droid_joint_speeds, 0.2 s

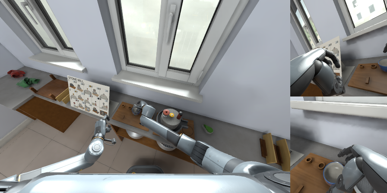R joints 22 11 -54 74 -7 -42 96, 577 67 87, 9 53 -84, 96 -26 -6, 70, tips 17 -12 122, 29 104 124, 6 44 75, -13 40 67. L joints -9 66 -57 112 -62 -58 142, 422 254 146, 57 -9 -81, -78 -36 -51, 13, tips 17 -26 108, 26 -67 109, 6 -44 75, -13 -40 67. Torso joints 773. Base. Head 0 50. Camera 127 0 783, 64 0 -77, 0 -100 0

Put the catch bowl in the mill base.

[0.03, -0.01, 0.02, -0.15, 0.02, 0.13, -0.01, 0.27, 0.000, 0.000, 0.000, 0.000, 0.000, 0.000, 0.000, 0.000, 0.000, 0.000, 0.000, 0.000, 0.00, 0.00, 0.00, 0.00, 0.00, 0.00, -0.01, 0.86, 0.000, 0.000, 0.000, 0.000, 0.000, 0.000, 0.000, 0.000, 0.000, 0.000, 0.000, 0.000, 0.000, 0.000, 0.000, 0.00, 0.00, 0.00]
